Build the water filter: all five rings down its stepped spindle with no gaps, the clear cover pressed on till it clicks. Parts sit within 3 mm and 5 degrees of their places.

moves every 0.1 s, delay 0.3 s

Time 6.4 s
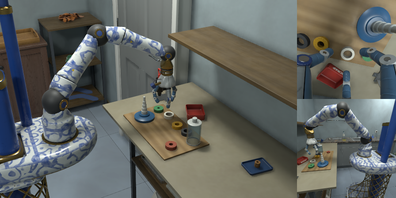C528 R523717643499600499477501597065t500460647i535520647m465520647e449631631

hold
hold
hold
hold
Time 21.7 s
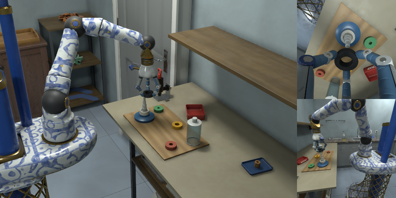C528 R497703642501600496585501552046t500469646i526515646m473516646e418619635

hold
R500511500
R500522501
R500531500
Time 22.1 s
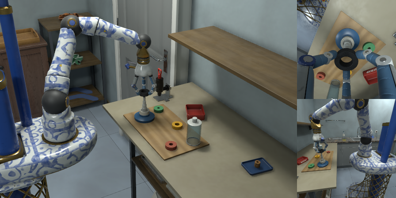C528 R495703643501600496585502552046t500469646i526515646m473516646e417619635

R500534500e506512511
R500529500
R500520500
R499514499
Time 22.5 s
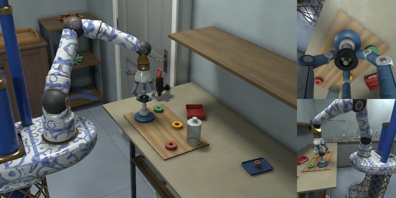C528 R495713643500600496585502552046t500469646i526515646m473516646e419621638

R500512499
R500511500i484490493m517487492
R500510500
hold
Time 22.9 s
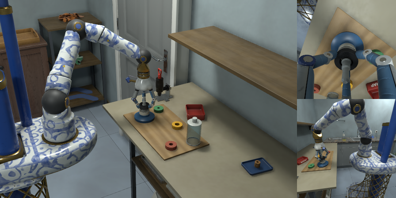C528 R494723643500600496585502552046t500469646i526515646m473516646e422625641

R500501500
hold
hold
Rt500508498i492495497m509494497
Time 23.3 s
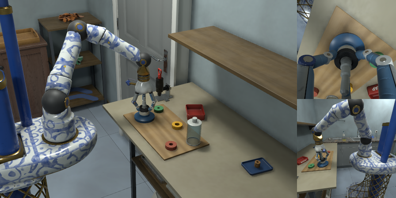C528 R494725643500600496585502552046t500469646i526515645m473515646e422626642

Rt500501500i499500500m501500500
R500499500t500499500i501500500m499500500
Rt500498500i501501500m499501500
R500500500t500498500i502501500m498501500
Rt500498500i502501500m498501500
Rt500492500i508504500m493504500
Rt500487500i512507500m489507500
Rt500488500i511506500
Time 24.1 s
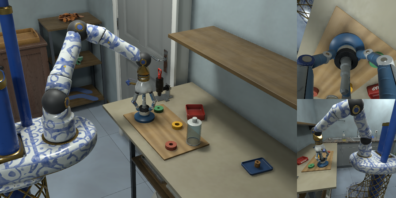C528 R495725643500600496585502552051t500466646i528516646m470517646e422626642

R500498500
R500492499
R502485498
R511485494500499500500
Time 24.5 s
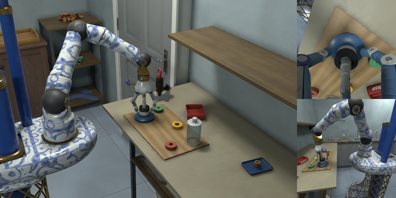C528 R494725643500600496585502552072t500455646i538522646m462522646e422626642

R522488488501498500500i501501500e516502497
R533493482501498500500
R540497478501498500500
R542500476501497500500
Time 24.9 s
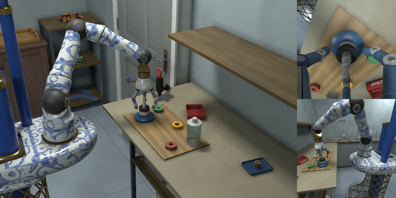C528 R498720642501600496585501553078t500452646i540523646m459524646e425625640

R543501476501497500500
R543504477501497500500e539518490
R541508477502497500500e538521489
R536516480
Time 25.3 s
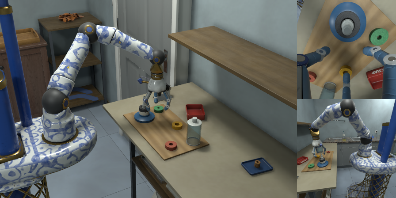C528 R515718632500600498583501556079t500452646i541524646m459524646e441630636

R529522484501498499500
R518523491
R508520495
R502512498
